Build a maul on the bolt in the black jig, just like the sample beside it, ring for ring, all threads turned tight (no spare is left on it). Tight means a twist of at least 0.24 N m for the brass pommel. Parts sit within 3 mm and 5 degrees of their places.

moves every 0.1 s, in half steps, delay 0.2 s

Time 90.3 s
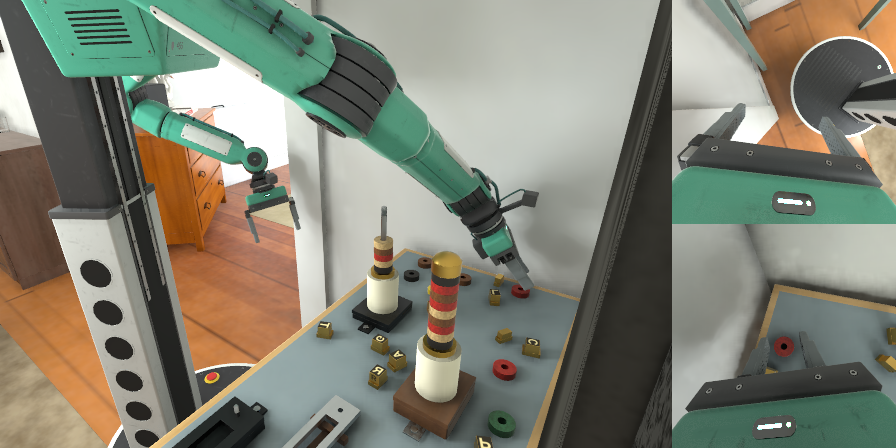C524 R590610424558580486476500403045e501513381 L456622507527591469408514464110e360527523

R498506500498500496500
R498502498500500498460
R498500500502500502460
R496498498502500504463
hold
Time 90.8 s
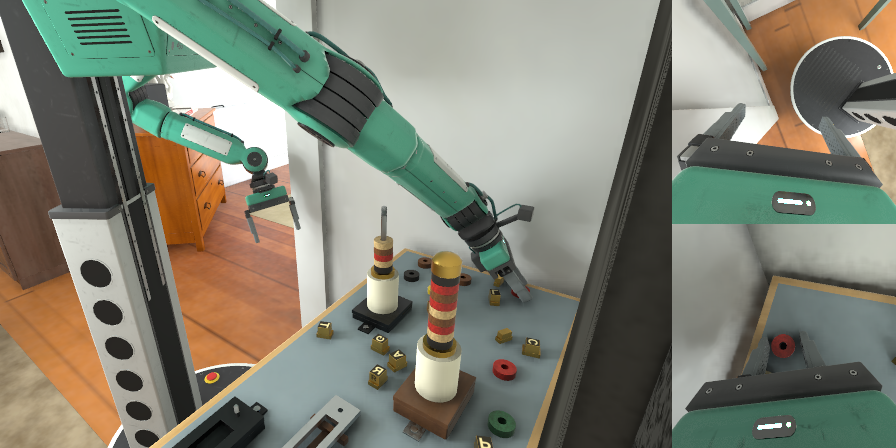C524 R591617424560579485476500403045e498517388 L456622507527591469408514464110e360527523

hold
hold
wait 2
R498482498
R498462498e520474468
R494432497e529454441
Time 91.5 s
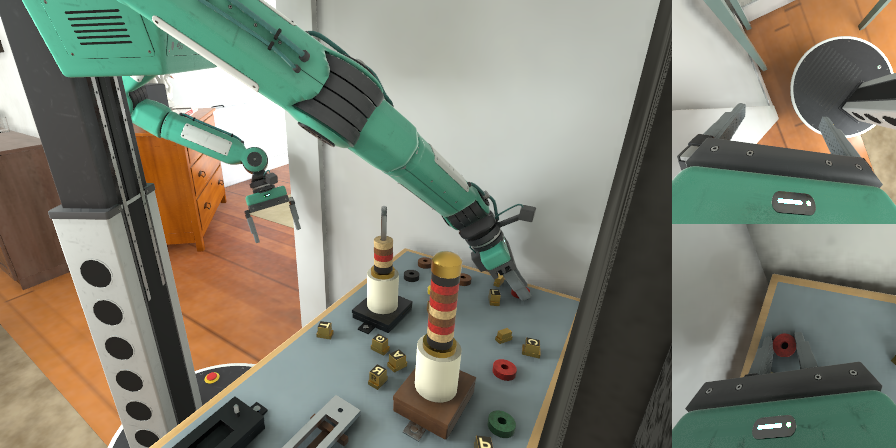C524 R591617424558580486476500403032e498517387 L457622507527591468408514464110e360527523

R484416498500498500500e531446423
R468416495500496500500e520448412
R449428490500492500500e512454411
R429434488502488500500e502456406
R417436485502486500500
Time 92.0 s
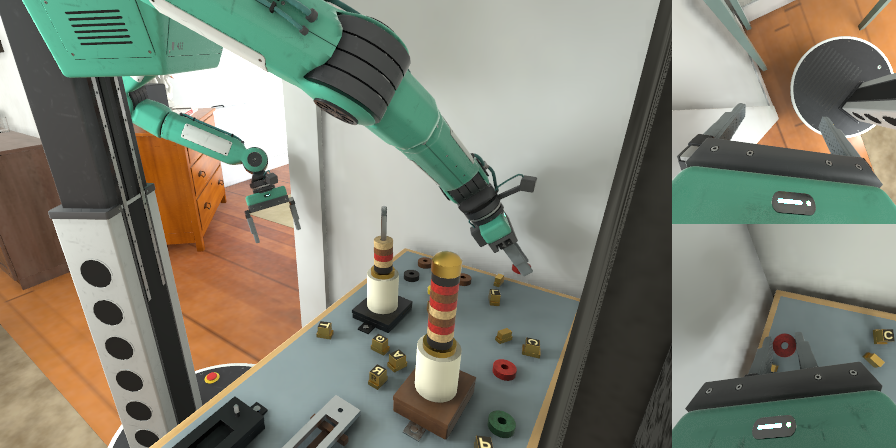C524 R587601423559580486478500402032e504506371 L457622507527591468408514464110e359528524

R411434484500486500500
R411436484500486500500
R411436486500486502500
R411434486500484502500
R411434486500484500500
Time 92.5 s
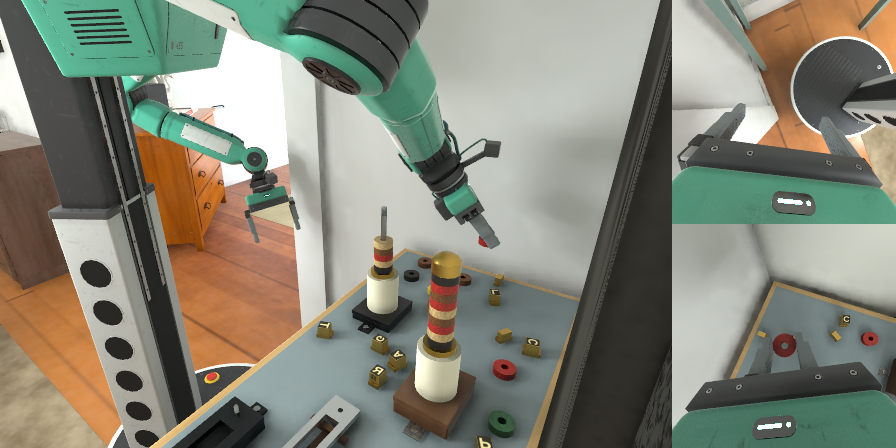C524 R567584419560580494490500401032e503495347 L456622507527591469408514464110e360527524

R409436484500486500500e480460442
R411436484500486500500
R413438487500486500500
R419444487500486500500
R425454490500488500500
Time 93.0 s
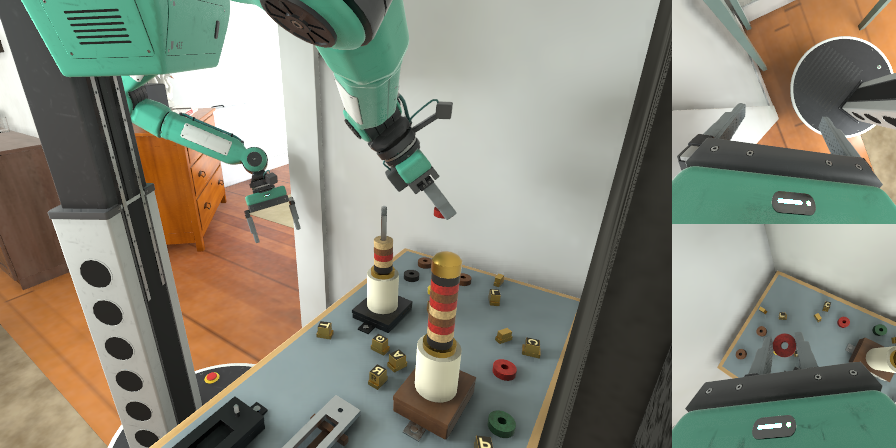C524 R544567415560580502503500400032e498485330 L456622507527591469408514464110e360527524

R427474490500488502500
R427492488498490502500
R443502490500492500500
R462506496500494500500
R482506498
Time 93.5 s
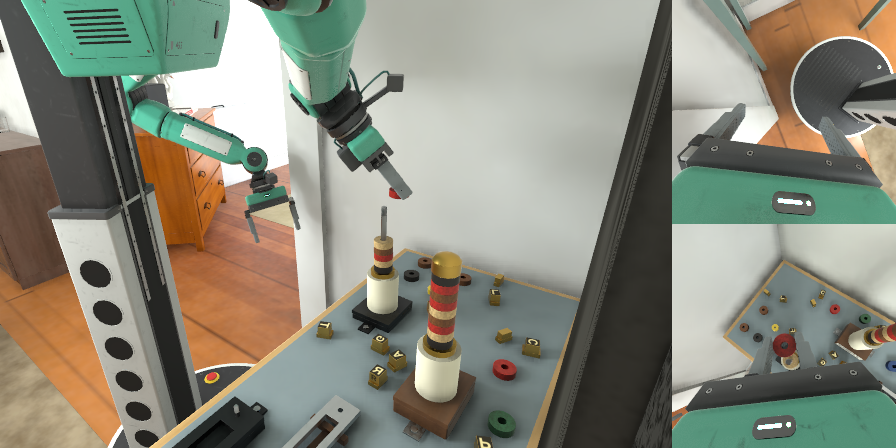C524 R523558411559580508514500401032e491481320 L456622507527591469408514464110e360527524

R494506499
R500504500
hold
R498500502
hold
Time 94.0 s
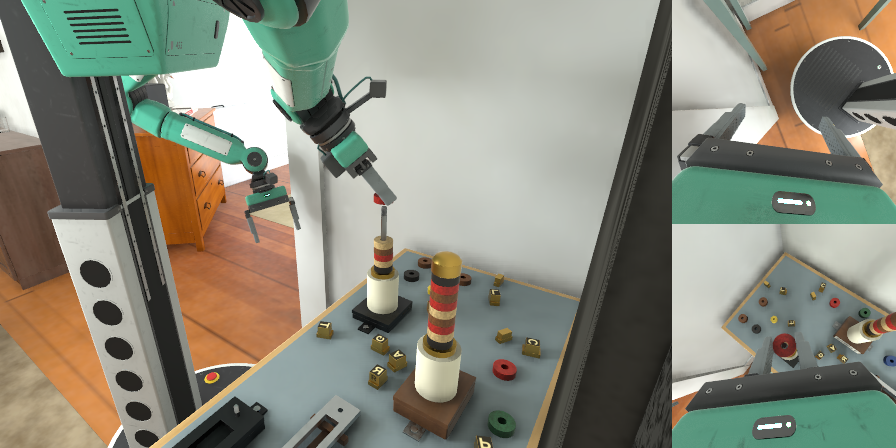C524 R519559410559580510517500401032e489482318 L457622507527591469408514464110e360527523

hold
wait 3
R500498502
hold
hold
hold
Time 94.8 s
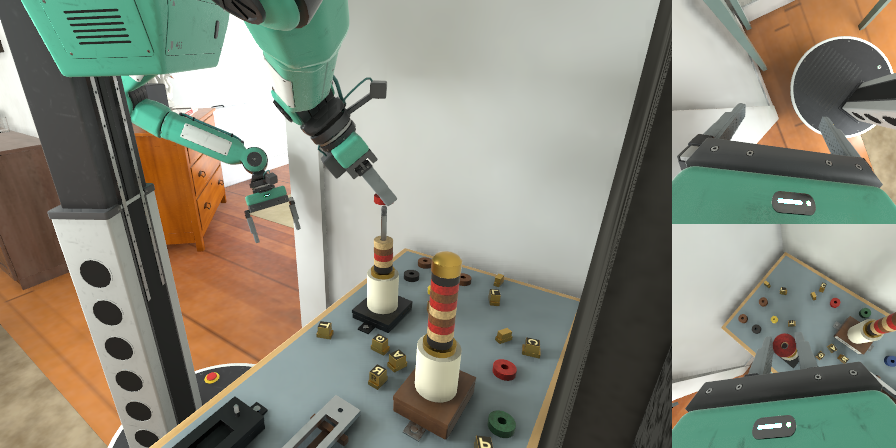C524 R519560411559580510517500401032e489482318 L456622507527591469408514464110e360527523

R498502502
R498506504
R498508502
R498508502
R498510500
R498510502
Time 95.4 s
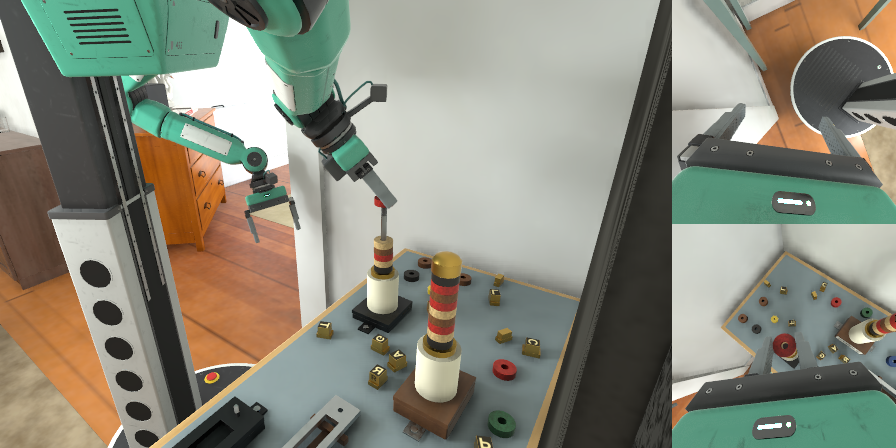C524 R519561411559580510517500401032e490483319 L456622507527591469408514464110e360527523

R498506500
hold
hold
hold
R496504502501500490500
R492510501504500484500
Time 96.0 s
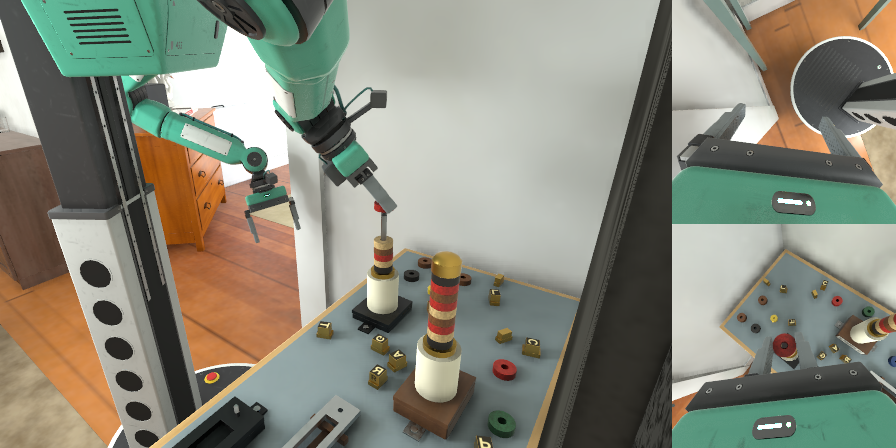C524 R519563411559580510517500401032e489485319 L456622507527591469408514464110e360527523

R492516499503500486500
R496524498500500496500
R500550500497500508500e508512515
R504566502496500516500
R504552502499500512500
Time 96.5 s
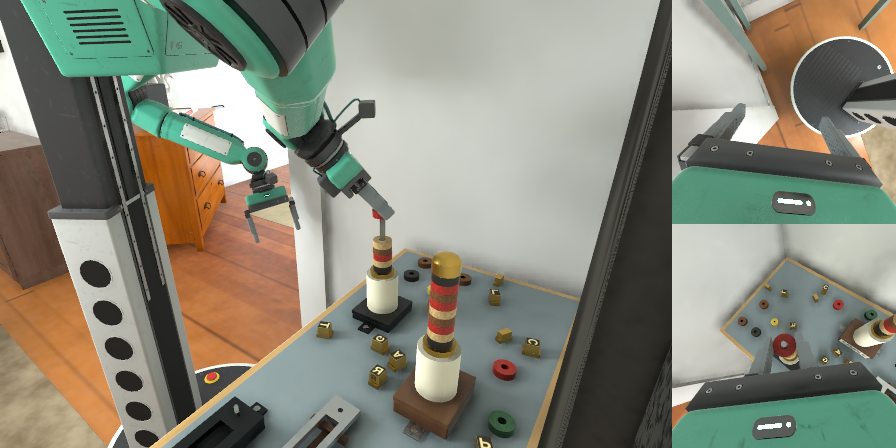C524 R518566411565575511517500401032e487490319 L456622507527591469408514464110e360527523

R500528500
R496508500
hold
hold
hold
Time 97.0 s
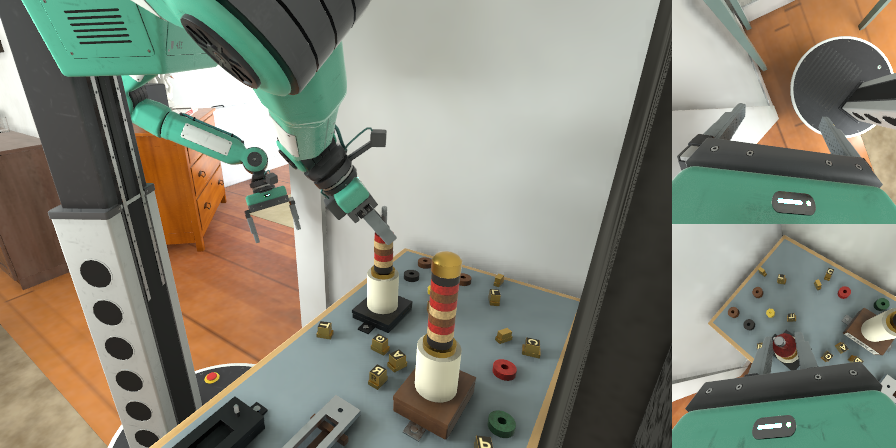C524 R519578411559580510517500401032e489492322 L456622507527591469408514464110e360527523

R500500502500500500513
hold
hold
R498498500
R496496500
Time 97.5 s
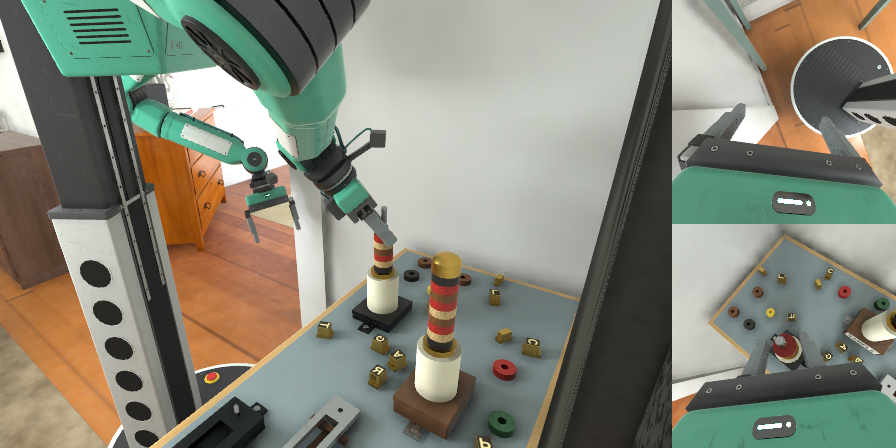C524 R519578411559580510517500401045e489492322 L457622507527591469408514464110e360527523

R484494498
R470490497
R453484503
R450480513500502502500
R466486537
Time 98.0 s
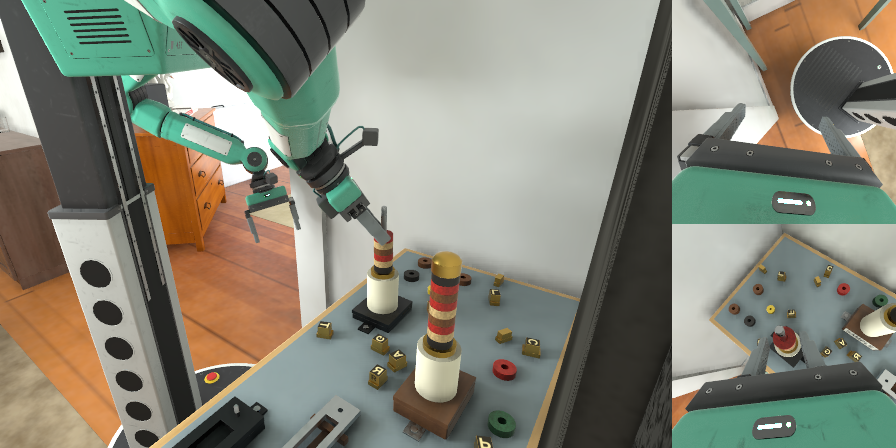C524 R515576411559580510517500401045e488493321 L457622507527591469408514464110e360527523

R489494561498502502500
R507500583498502504500
R520504597500500504500
R532518596500494502500e543520587
R543532585500488500500e534514578
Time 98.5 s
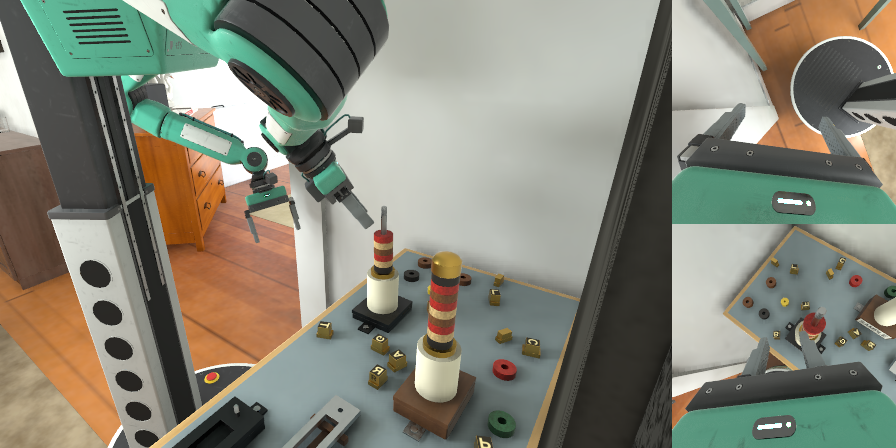C524 R511574425558581509515500401045e493498331 L457622507527591469408514464110e360527523

R559544569500488498500e523512563
R569552552500492498500e514514552
R576556538e511516547
R579556531502502500500e507518547
R579560529502506500500
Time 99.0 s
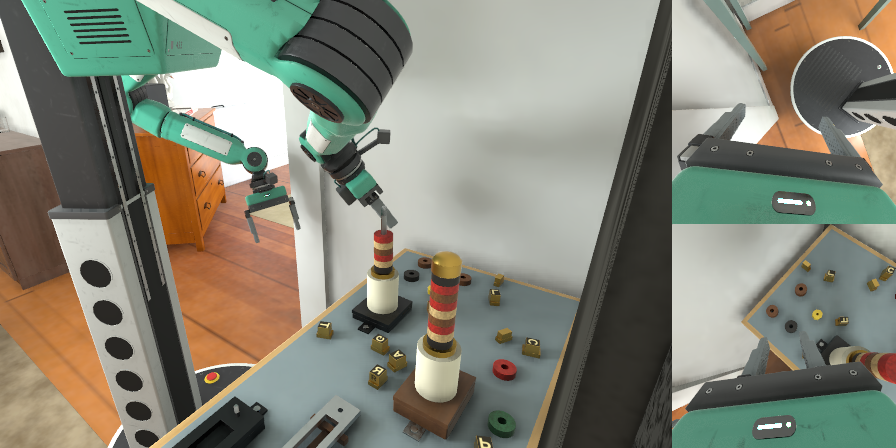C524 R523584443557581512522499403045e501503351 L456622507527591469408514464110e360527523

R571562528500508500500
R555560530500508502500
R537554532500506502500
R519538524500504500500
R509522513
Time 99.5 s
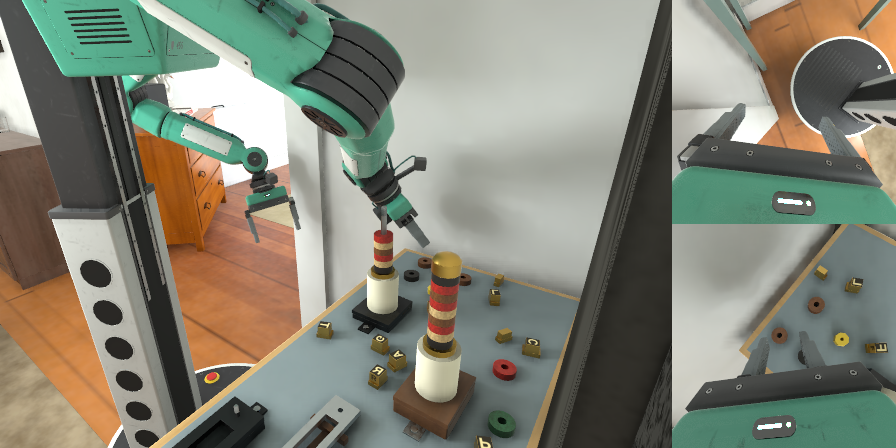C524 R544601453556582509517500401045e502509366 L457622507527591469408514464110e360527523

R504510504500502500500
hold
R498500500
hold
hold
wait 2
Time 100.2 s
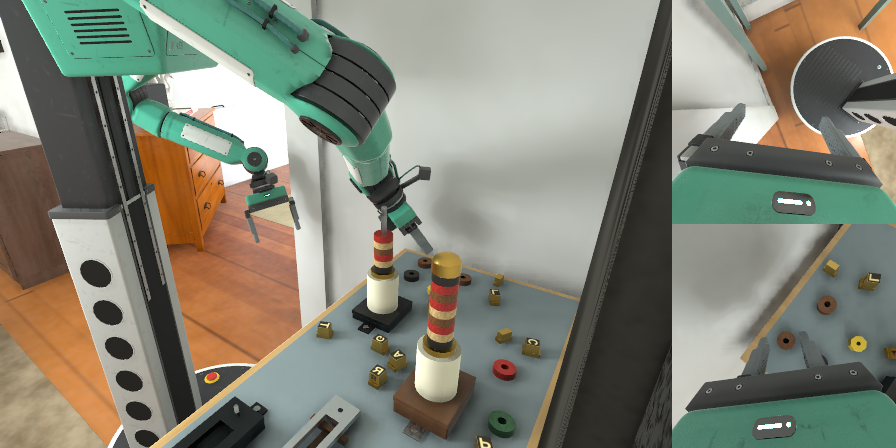C524 R546606456556582508515499401045e500513373 L456622507527591469408514464110e360527523

hold
R498498496
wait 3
R504510500
R510524499
R510538499
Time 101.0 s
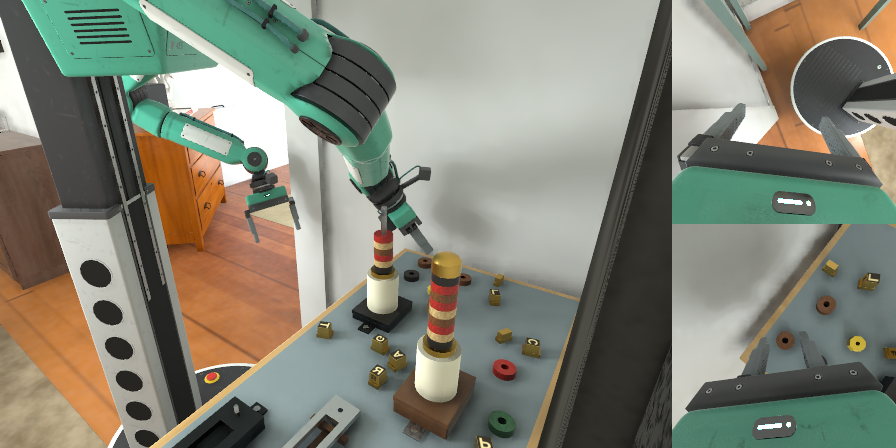C524 R546606456556582508515500401045e500513373 L456622507527591469408514464110e360527523

R508546497500500498500
R504538498500500496500
R500522500502500496500
hold
R498502498500500498460
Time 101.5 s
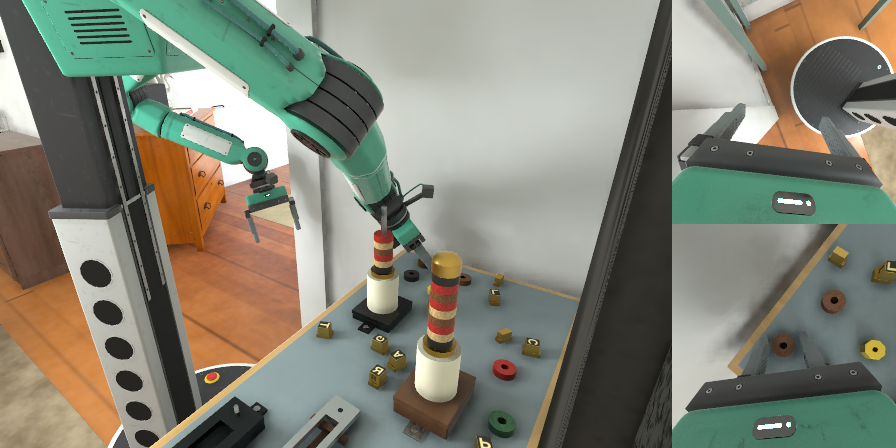C524 R549616456558581508515500401045e497518377 L457622507527591469408514464110e360527523

R498500498500500500460
R498500498500500504467
hold
hold
hold
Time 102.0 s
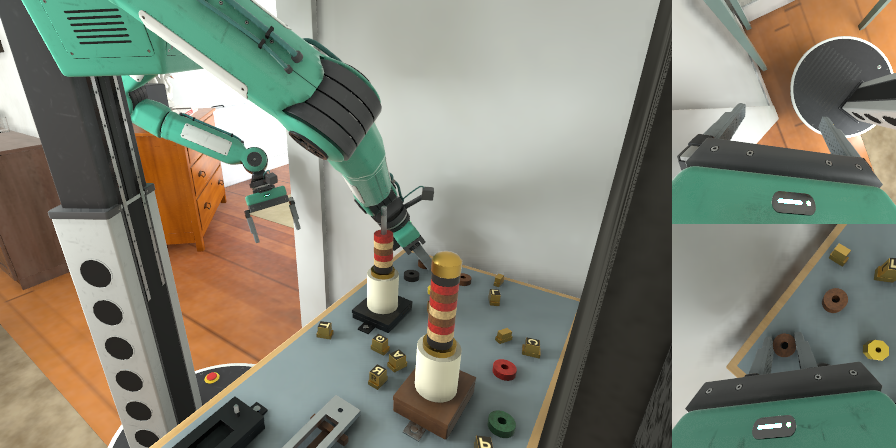C524 R549617456557581509515500401032e497519377 L456622507527591469408514464110e360527523

R498484500
R498464498
R496434496
R493414491
R484412478e525450450
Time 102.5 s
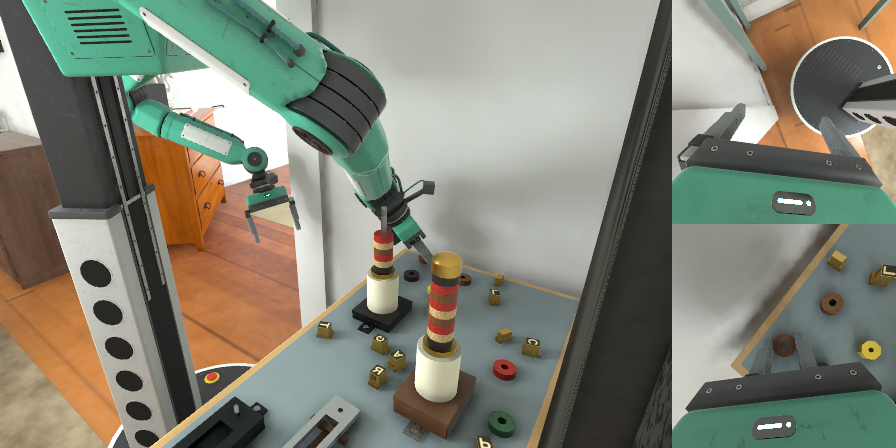C524 R549612456557582509515500401031e498517376 L457622507527591468408514464110e360527523

R476422465e520452444
R467426450
R460424439
R457422435
R457422435
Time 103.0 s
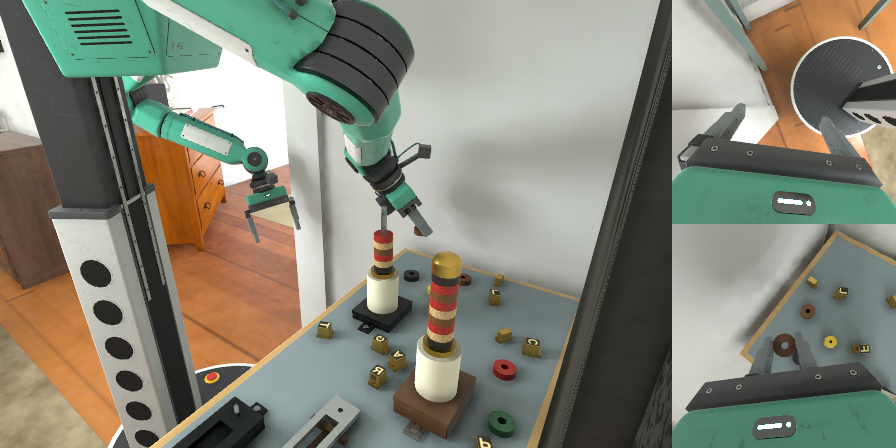C524 R543591447557582509515500401031e503505362 L457622507527591468408514464110e360528524

R457422437500498500500
R457422437
R457422437
R458426439
R464438446
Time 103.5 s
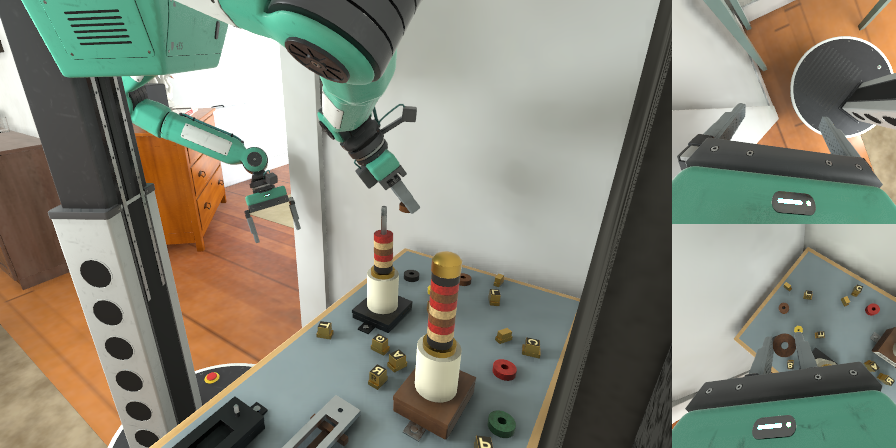C524 R532570431557582510517500401031e501493340 L456622507527591468408514464110e360528524

R467450450
R463472448
R462492446
R469502456
R479504472
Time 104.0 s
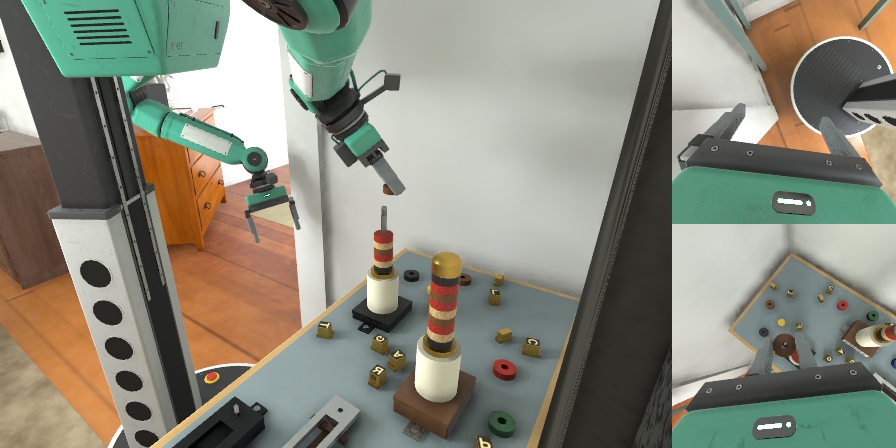C524 R522558416557582509516500401031e494483324 L456622507527591469408514464110e360528524

R489506487
R496506498
R500504502
R500502502
hold
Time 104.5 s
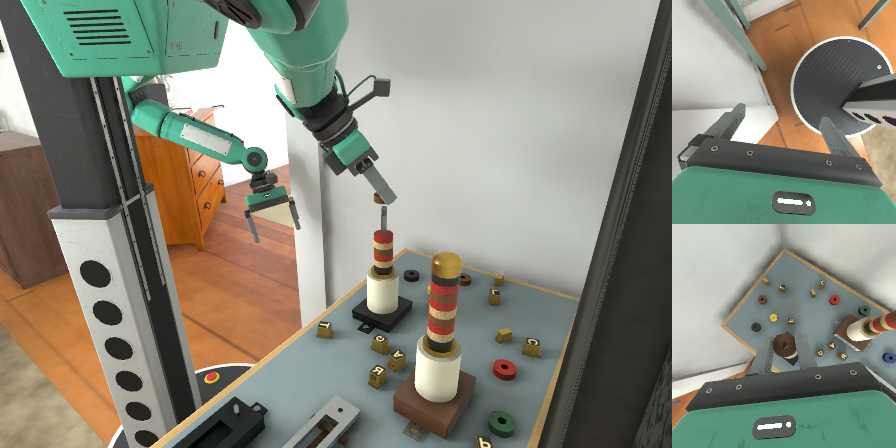C524 R519559411557582509516500401031e489483318 L456622507527591469408514464110e360528523

R498500500500498500500
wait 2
R498498502
hold
R498498504
R498498504
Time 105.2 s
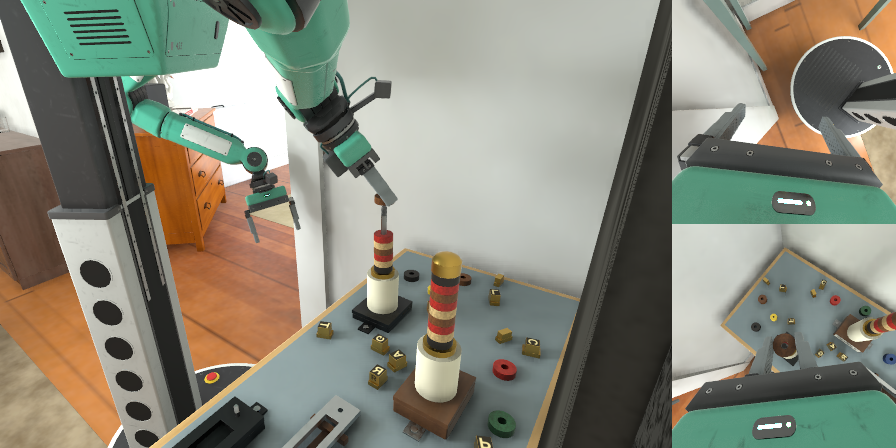C524 R519560410556582510517500401031e489483318 L456622507527591469408514464110e360528523

hold
hold
R498502502e506496505
R498506504
R498508504
R498508502
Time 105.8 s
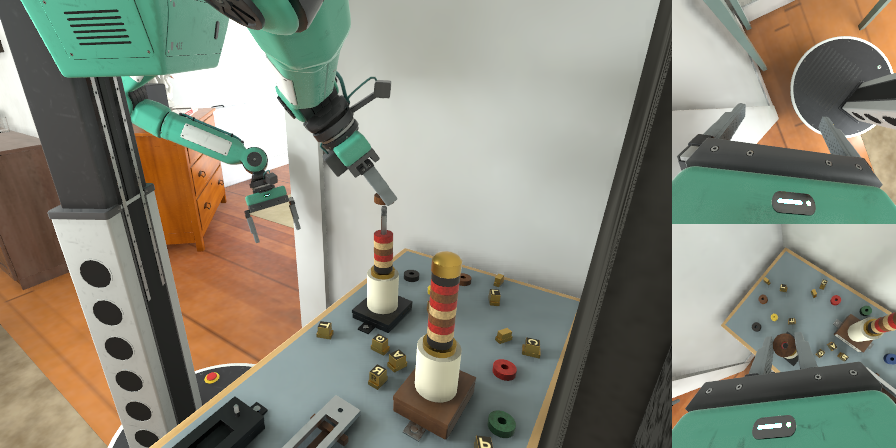C524 R519560411556582510517500401031e489483318 L456622507527591469408514464110e360528523

R498508500
R498510500
hold
hold
hold
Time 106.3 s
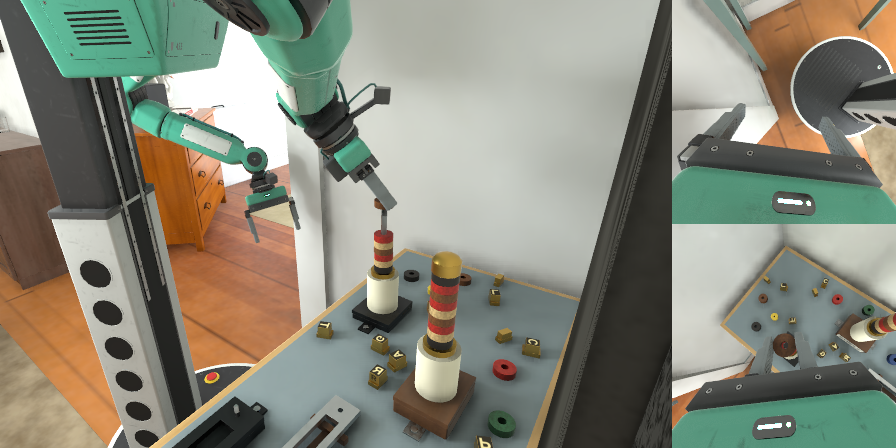C524 R519562411557582510517500401031e490484319 L456622507527591469408514464110e360528523

hold
R494504499501500490500
R490510499502500484500
R490518499501500488500
R496524500
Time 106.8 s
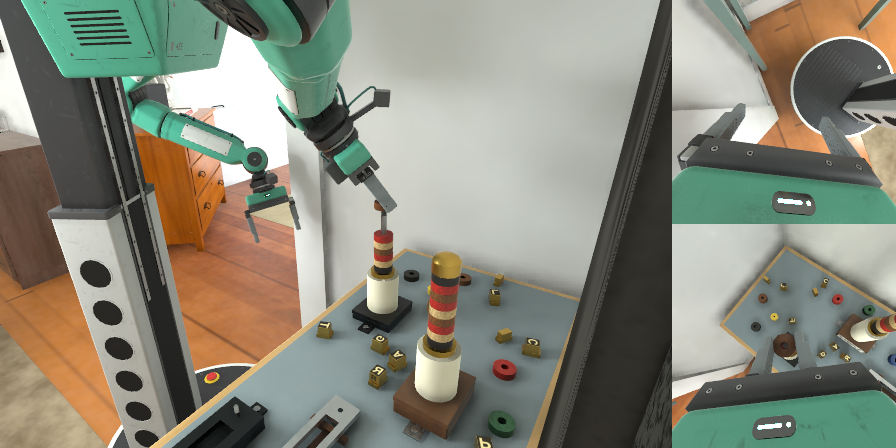C524 R519563411557582510517500401031e489486319 L457622507527591469408514464110e360528523

R502536500499500506500
R502552500498500516500
R506540503499500512500
R500520502499500506500
R496506500
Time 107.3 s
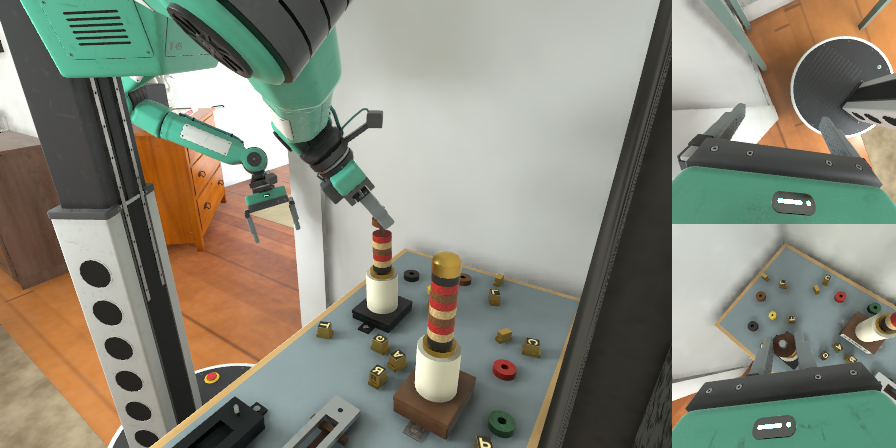C524 R519572411559580510517500401031e488491320 L456622507527591469408514464110e360528523

R496500500
hold
hold
R498500500500500502514
hold
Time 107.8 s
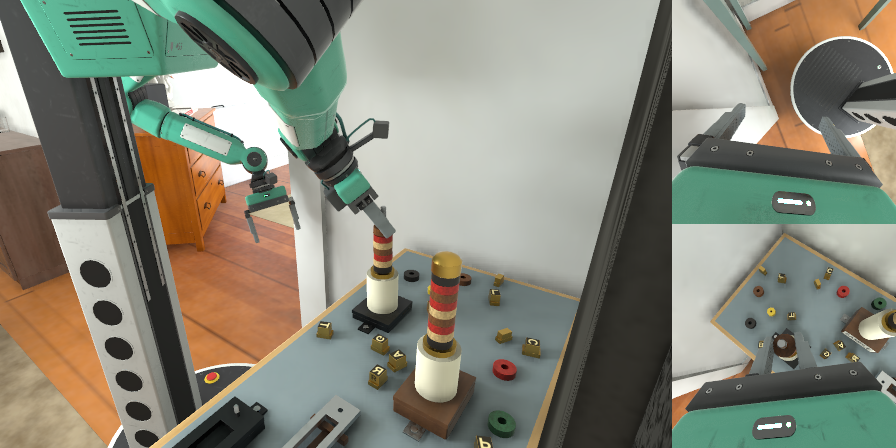C524 R519575411557582510517500401031e488491321 L456622507527591469408514464110e360528523

hold
hold
R498496502
R488488499
R477474493
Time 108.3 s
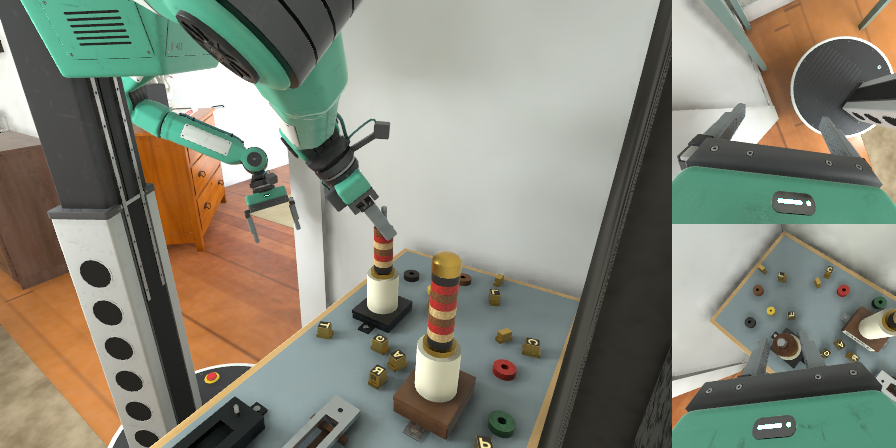C524 R519575411556582510517500401045e488491321 L456622507527591469408514464110e360528523

R462456484500502498500
R455444473500506498500
R470450461500510500500
R495466449498516500500
R523482434498526500500
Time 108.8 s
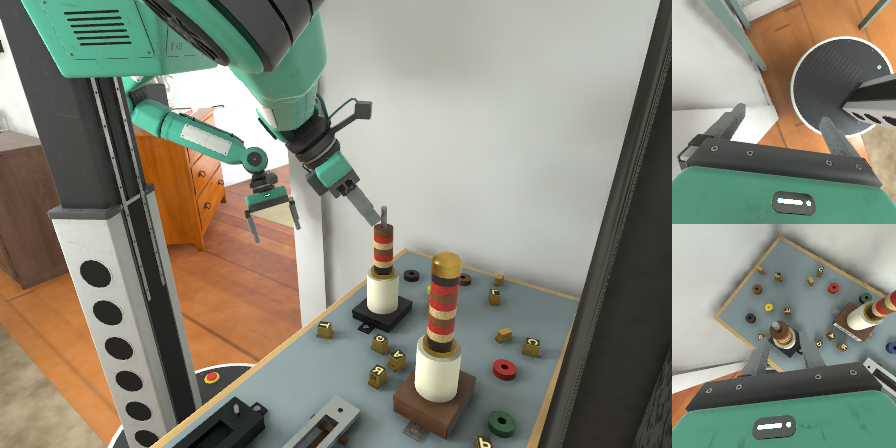C524 R511565407557582509514500401045e485488316 L456622507527591469408514464110e360528524

R544494426500534500500e475478471
R560510432500538498500e488488485
R571524443500538496500e502504504
R579538456499538494500
R584548467499538494500
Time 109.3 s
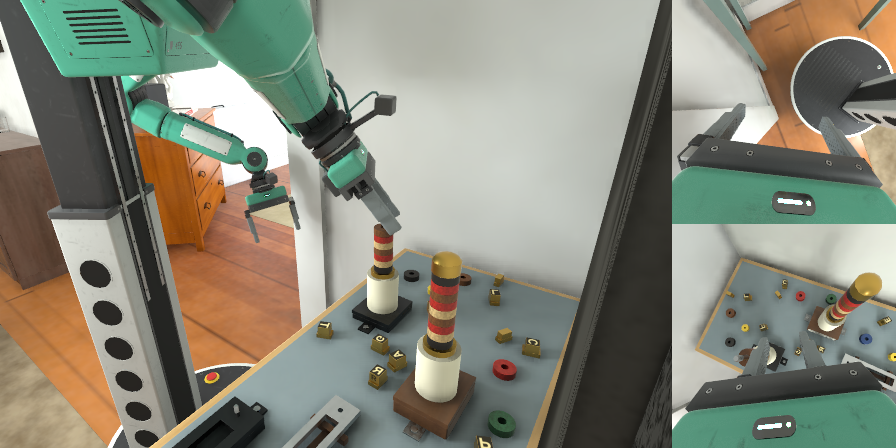C524 R521564390557582493487500401045e479483308 L456622507527591469408514464110e360527523

R584556469498538496500
R580560470498538496500
R578564470498538496500
R574568470498538498500
R560578470498538498500
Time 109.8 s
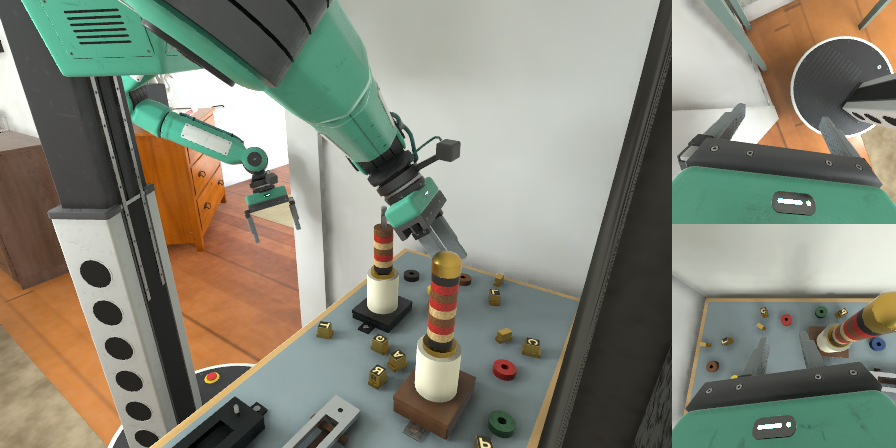C524 R544579381554579472454500411045e485491317 L457622507527591469408514464110e360527523

R547584473498536498500e521552563
R533582475498534498500e517550562
R524572481498528498500
R511552487500520498500
R505530492500512498500
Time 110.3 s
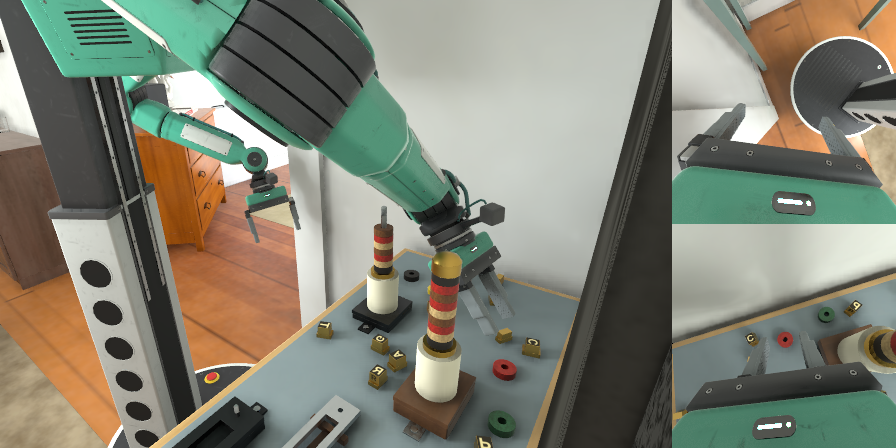C524 R558600373543578454427500432045e490504332 L457622507527591469408514464110e360527523

R502512496
R500504500
R500500500500500500500
hold
hold
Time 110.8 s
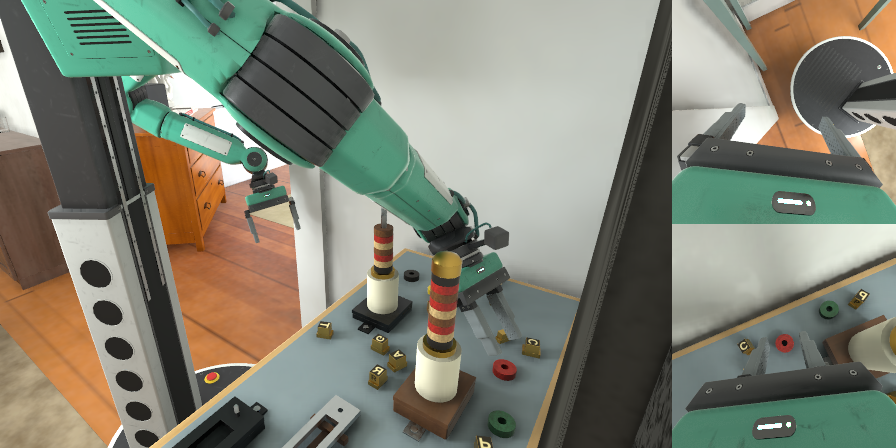C524 R560606372539578451422500437045e491509338 L456622507527591469408514464110e360527523

hold
hold
hold
R498498498
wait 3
R502510496
R507524495
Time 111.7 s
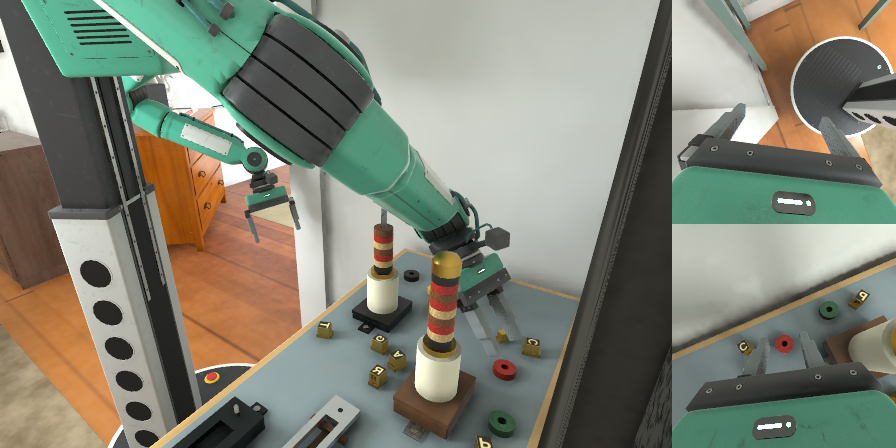C524 R560606371539578451422500438045e491509338 L456622507527591469408514464110e360527523

R507540493
R507546495
R502538496498500500500
R500520498496500498500
R500508500
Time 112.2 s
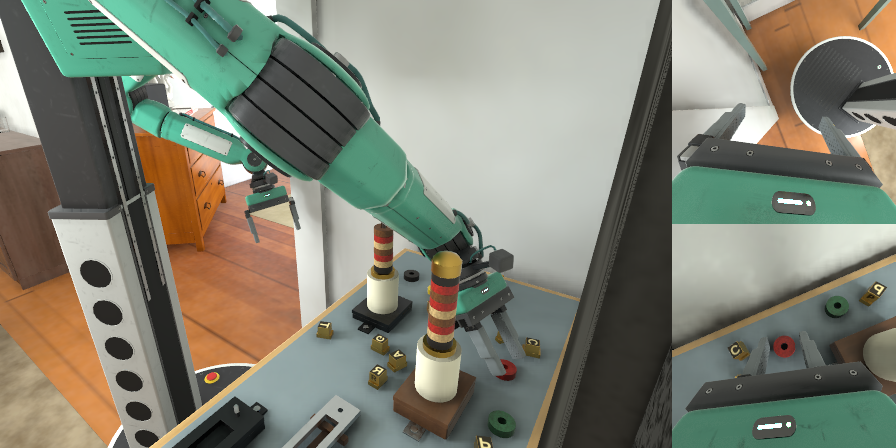C524 R562615370539578451422500438045e490514342 L457622507527591469408514464110e360527523

R498502500500500498460
R498500500502500500460
R498500500502500502460
R498500500502500502490
R498500502502500500490
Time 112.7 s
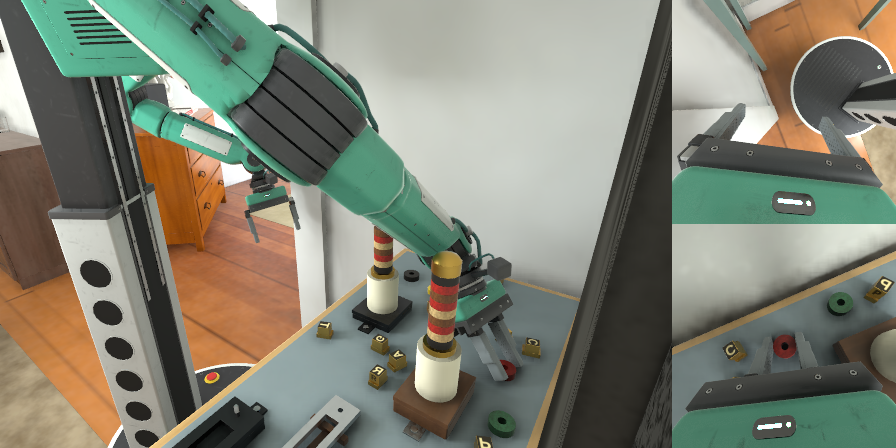C524 R562617370540577450422500438033e490516345 L456622507527591469408514464110e360527523

R498500502500500500490
hold
hold
hold
R496484500
R496462500
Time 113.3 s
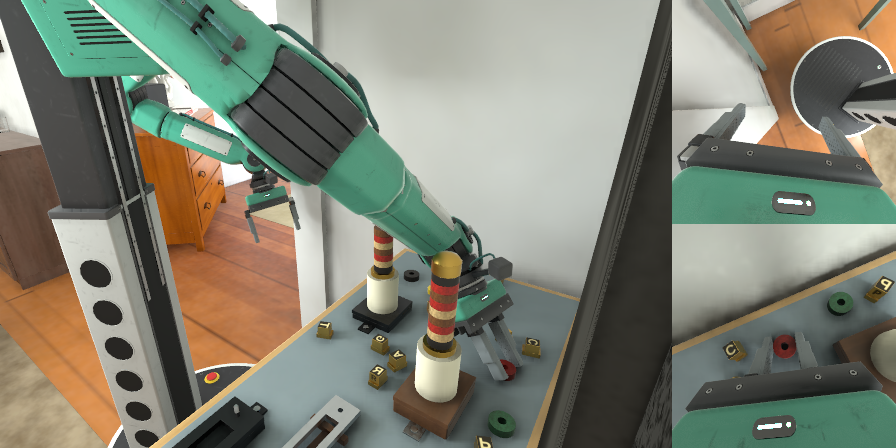C524 R562617370539577450422500438032e490516345 L456622507527591469408514464110e360527523

R496432502502498500500e508460463
R491414509500494500500e509450455
R482416516500486500500
R473430527500480500500
R462436536500472500500
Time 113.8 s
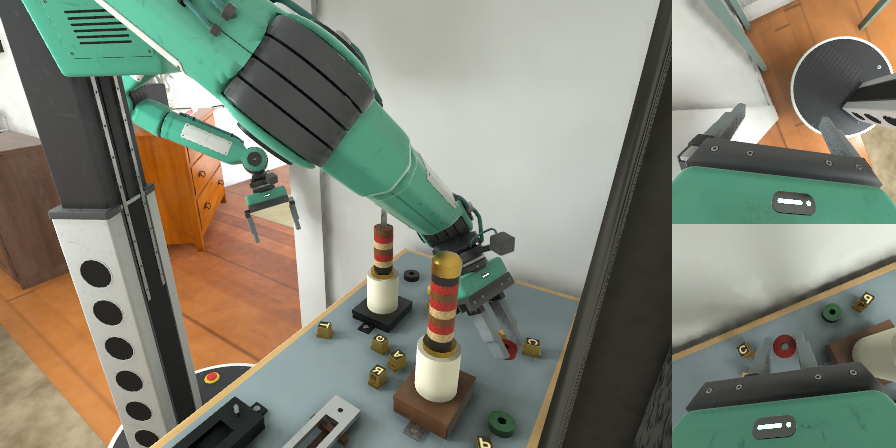C524 R561605371540578452423500436032e491508337 L457622507527591469408514464110e360527524

R455436545500464500500
R450434549500462500500
R450432551500462500500
R448434551500462502500
R450434551498462502500e499458474
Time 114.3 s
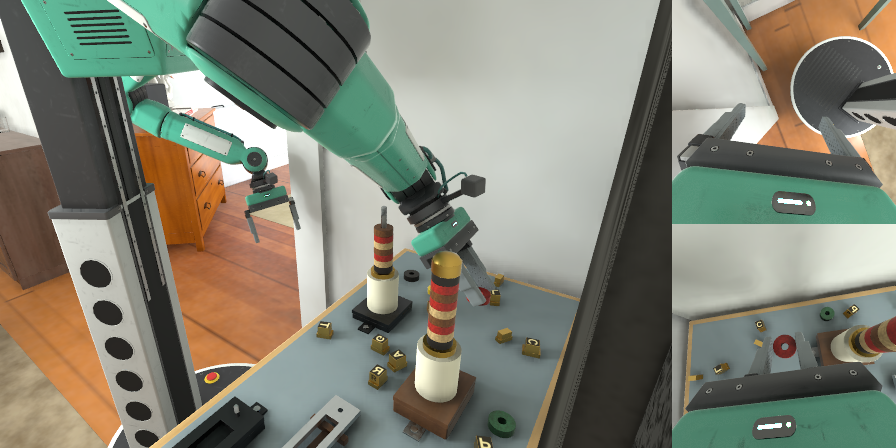C524 R552589379551578463441501420032e489498326 L456622507527591469408514464110e360528524

R448434551498462500500e500458478
R448434551500462500500e500458480
R448436551500462500500e498464482
R448438549500464500500
R453446547500466500500
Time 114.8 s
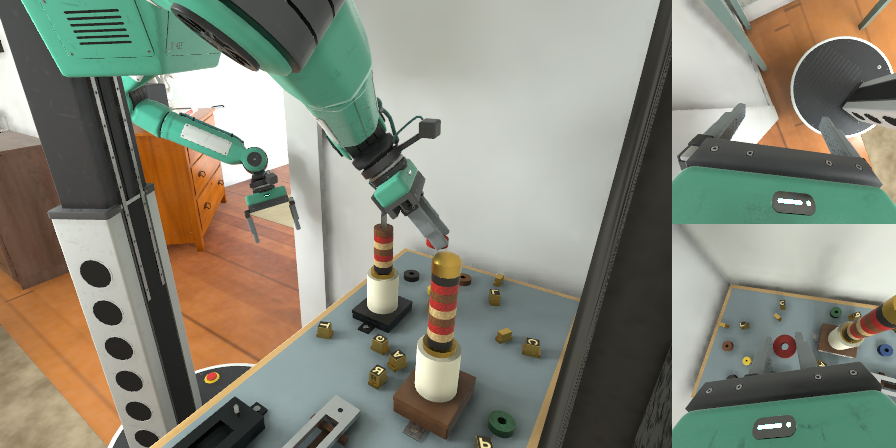C524 R537570394561578484476500403032e488488319 L456622507527591469408514464110e360527524

R455458545500468500500
R453478545500472500500
R451496543500474500500
R462504534500480500500
R476506521500486500500
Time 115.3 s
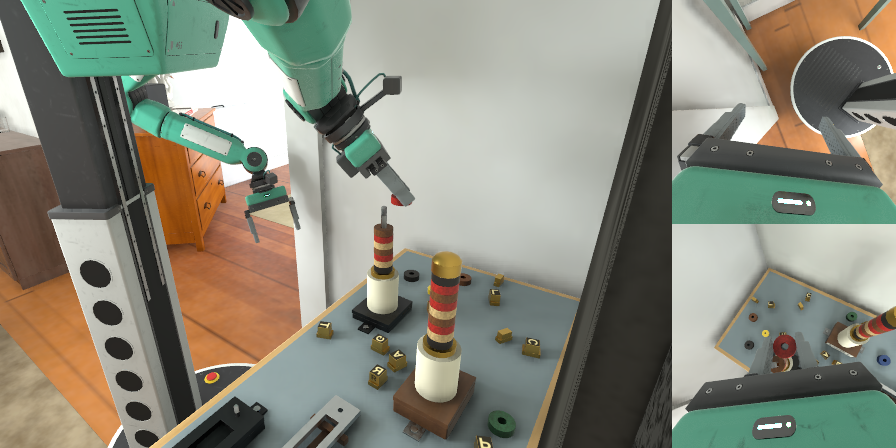C524 R524558406563578503506500400032e488482317 L456622507527591469408514464110e360527523

R487506511
R493506505
hold
hold
R500500500
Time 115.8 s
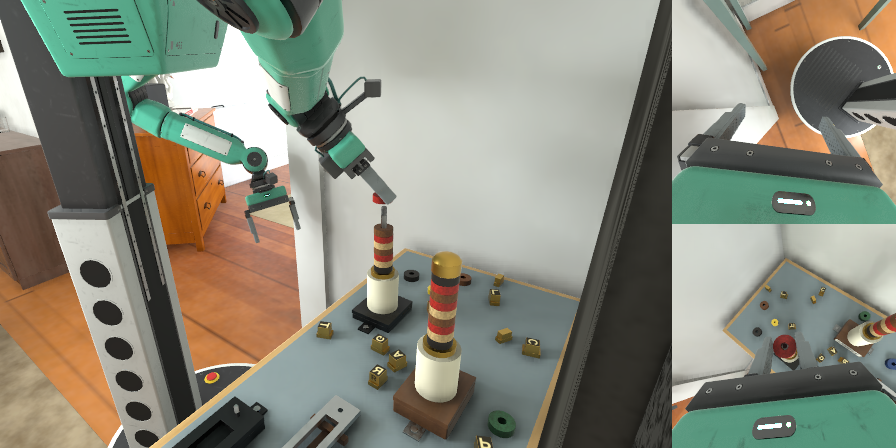C524 R519559411562577510517500401032e489484318 L456622507527591469408514464110e360527523

hold
hold
hold
R500500502
R502504502
R502506502
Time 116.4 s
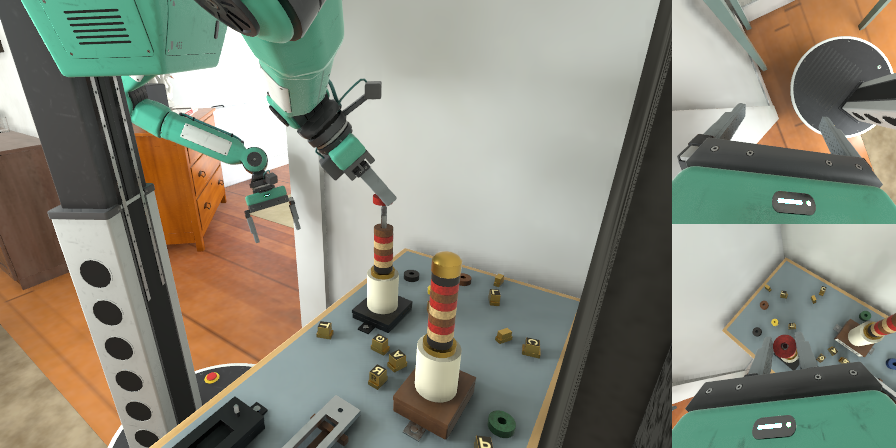C524 R519560411562578510517500401032e489484318 L456622507527591469408514464110e360527523

R500508500
R498510500
R498510500
hold
hold
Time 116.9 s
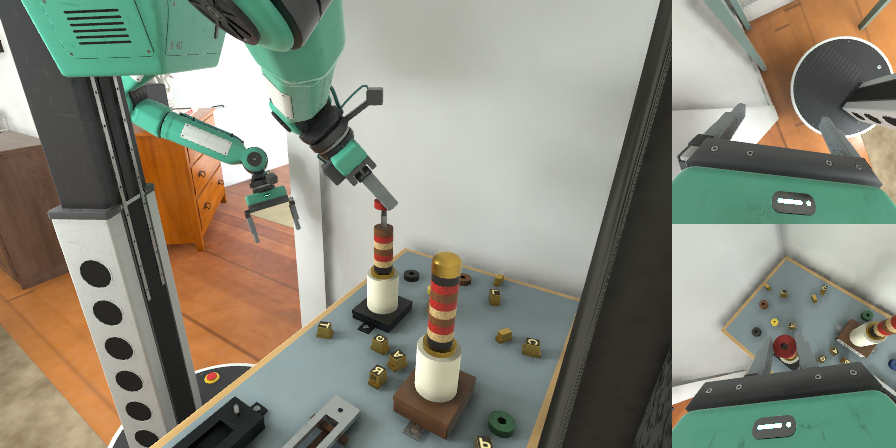C524 R519562411562578510517500401032e489485319 L456622507527591469408514464110e360527523

hold
R494504499501500492500
R492510499504500484500
R492516499
R494522499
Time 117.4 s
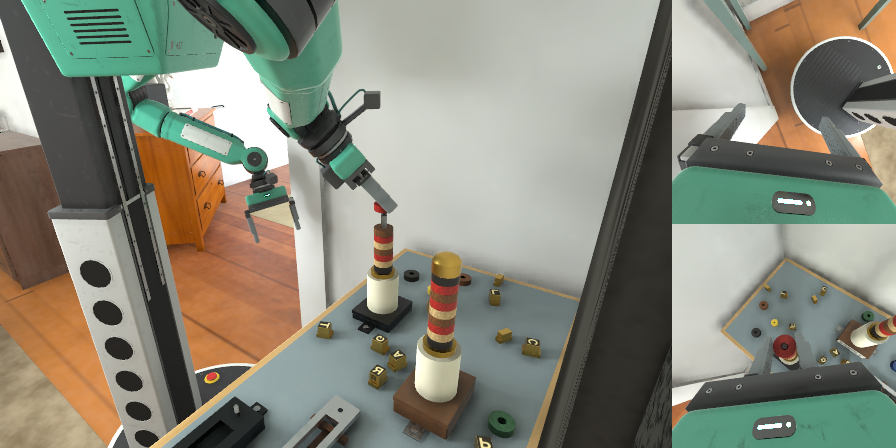C524 R519563411564576510517500401032e488487319 L456622507527591469408514464110e360527523

R500526502497500506500
R504526502497500512500
R504520502499500512500
R502514500
R498506500500500502500
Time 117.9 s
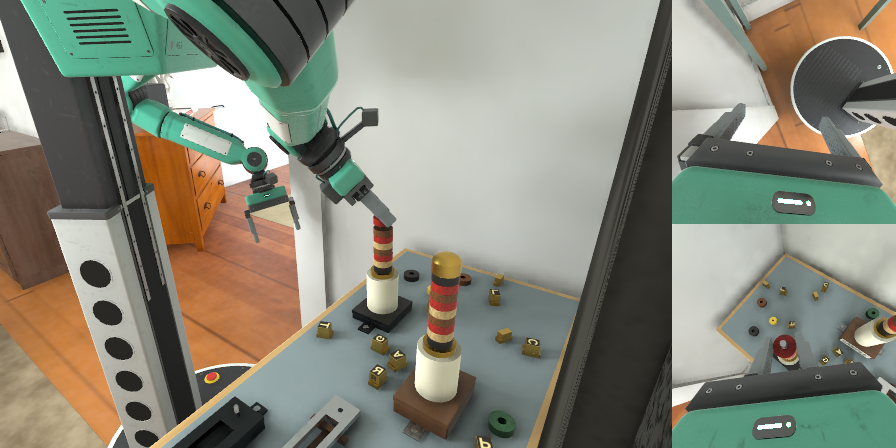C524 R519570411564576510516500401032e488491320 L457622507527591469408514464110e360527523

hold
hold
hold
R500500500500500500512
hold
R498498500
